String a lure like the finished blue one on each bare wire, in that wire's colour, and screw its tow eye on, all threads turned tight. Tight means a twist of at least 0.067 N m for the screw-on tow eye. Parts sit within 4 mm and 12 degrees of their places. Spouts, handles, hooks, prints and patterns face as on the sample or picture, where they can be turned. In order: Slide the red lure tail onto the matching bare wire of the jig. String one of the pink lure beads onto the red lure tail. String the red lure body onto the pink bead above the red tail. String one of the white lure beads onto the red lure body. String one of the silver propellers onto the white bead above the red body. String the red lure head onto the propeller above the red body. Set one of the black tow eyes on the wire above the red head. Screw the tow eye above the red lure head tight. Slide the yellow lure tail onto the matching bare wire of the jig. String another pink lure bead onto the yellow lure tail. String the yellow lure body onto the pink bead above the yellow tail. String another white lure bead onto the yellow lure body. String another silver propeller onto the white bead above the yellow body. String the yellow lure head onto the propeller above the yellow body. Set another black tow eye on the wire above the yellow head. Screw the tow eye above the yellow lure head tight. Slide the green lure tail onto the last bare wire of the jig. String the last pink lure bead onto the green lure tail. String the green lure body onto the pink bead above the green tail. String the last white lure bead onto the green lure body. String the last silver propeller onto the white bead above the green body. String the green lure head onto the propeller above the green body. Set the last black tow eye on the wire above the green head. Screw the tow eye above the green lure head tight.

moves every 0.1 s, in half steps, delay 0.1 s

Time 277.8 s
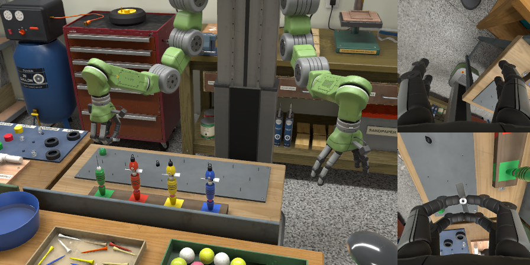C530 R421682554500600501465501406007t518488630i518511630m482506630r482494631e468647609 L603678494501600500405501470126t518574647i518426647m482426647r482574647e595630569

R486442392498508501500
R487470398497508499500
R487494410497506499500
R491510435498504501500
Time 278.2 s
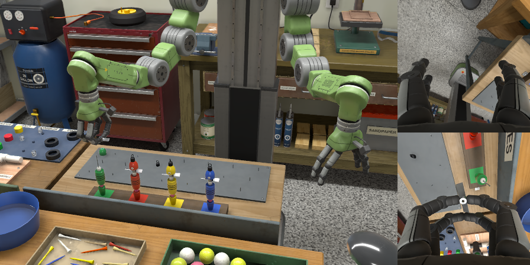C530 R419670532500600501459501409007t518488630i518511630m482506630r482494631e460634591 L603678494501600500405501470126t518574647i518426647m482426647r482574647e595630570

R494516459
R499516482
R500510496
R500506504
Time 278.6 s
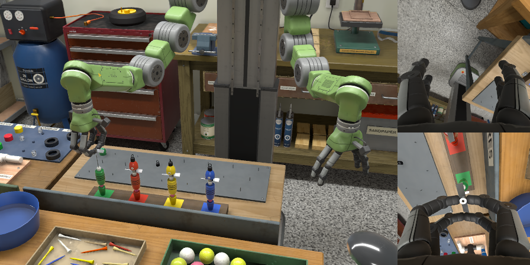C530 R417673521500600501458501409007t518488630i518511630m482506630r482494631e458630583 L603678494501600500405501470126t518574647i518426647m482426647r482574647e595630570

hold
hold
hold
R502500503
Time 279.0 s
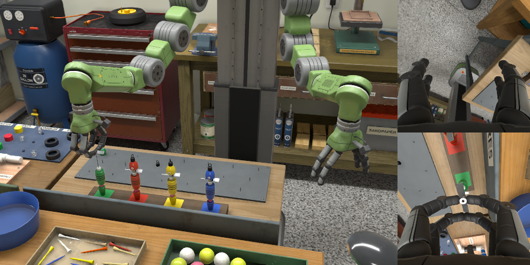C530 R417674521500600500458500409007t518488630i518511630m482506630r482494631e458631584 L603678494501600500405501470126t518574647i518426647m482426647r482574647e595630570

R502504503
R502512503t500506497i500493497
R502520503
R502534503500498500500
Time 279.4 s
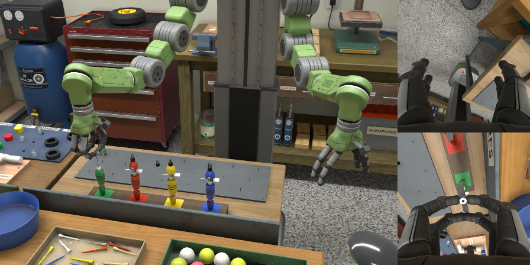C530 R417675521500600500458500409007t518488630i518511630m482506630r482494631e458632584 L603678494501600500405501470126t518574647i518426647m482426647r482574647e595630570

R501542502500496500500
R501544502500494500500
R501534502
R502520503498498501500
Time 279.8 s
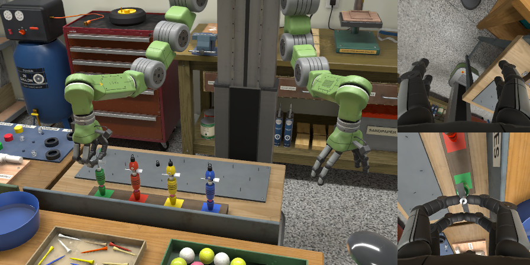C530 R417684521500600501460500408006t518489630i518511630m482506630r482494631e459633585 L603678494501600500405501470126t518574647i518426647m482426647r482574647e595630570

hold
hold
hold
hold
hold
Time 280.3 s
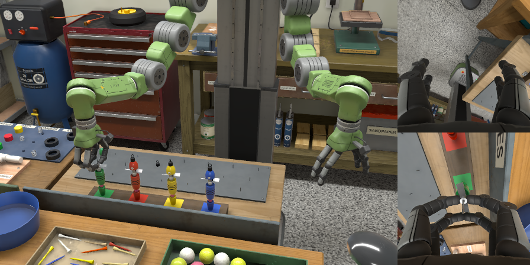C530 R417686521499600500461500408006t518489630i518511630m482506630r482494631e459635585 L603678494501600500405501470126t518574647i518426647m482426647r482574647e595630570

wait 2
R502498503t500503499i500496498m500495498r500505498
R502500503t500499500i500499500m500499500r500501500
Ri500501500m500501500r500499500
R500502504t500498500i500502500m500502500r500498500
Rt500498499m500502499r500498499
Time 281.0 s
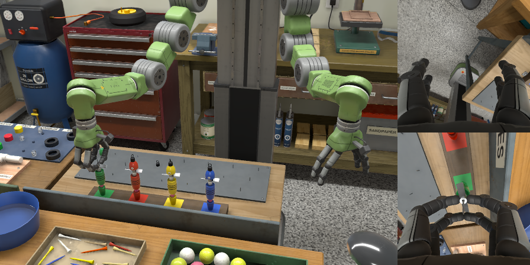C530 R417687521499600500461500408009t518487631i518512631m482507631r482493631e459635586 L603678494501600500405501470126t518574647i518426647m482426647r482574647e595630570

R502498503t500497499i500503499m500503499r500497499
R501482502t500492500i500508500m500511500r500488500
R500464504500498500500t500488501i500513500m500516500r500483500
R500444512t500486502i500515500m500518500r500482500
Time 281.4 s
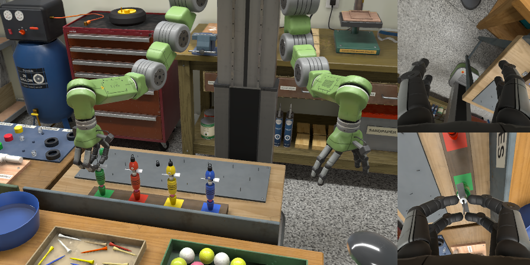C530 R417686521500600500461500408016t518483630i518516630m482511630r482489631e459635586 L603678494501600500405501470126t518574647i518426647m482426647r482574647e595630570

R501434521500496500500t500491501i500510500m500513500
R499444533500496500500i500505500r500493500
R497468549502494499500
R492500568502494499500t500500499
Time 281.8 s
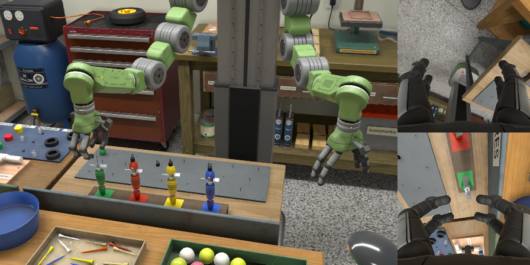C530 R417674525499600499463499407043t518470632i518529631m482528630r482472631e459634587 L603678494501600500405501470126t518574647i518426647m482426647r482574647e595630570

R488526584502492499500t500501499
R482548597502492499500
R477558605502490499500
R476566608500490500500
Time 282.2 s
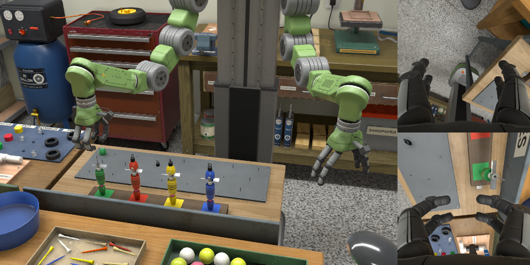C530 R414679541500600500468500405042t518471631i518529631m482529630r482471631e460642598 L603678494501600500405501470126t518574647i518426647m482426647r482574647e595630570

R475570606500490500500
R476570603502490499500
R477568601502490499500
R479568600501492502500
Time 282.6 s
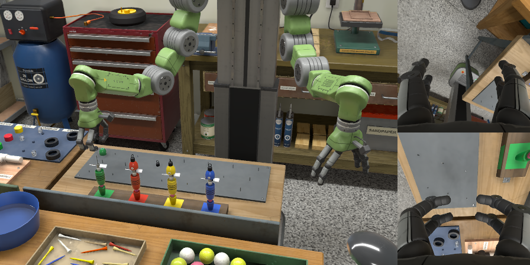C530 R409693562500600499475499403042t518471631i518529631m482529630r482471631e464652612 L603678494501600500405501470126t518574647i518426647m482426647r482574647e595630569

R479566597501492502500
R483554583501492502500
R485544568500494500500
R489532551500496500500
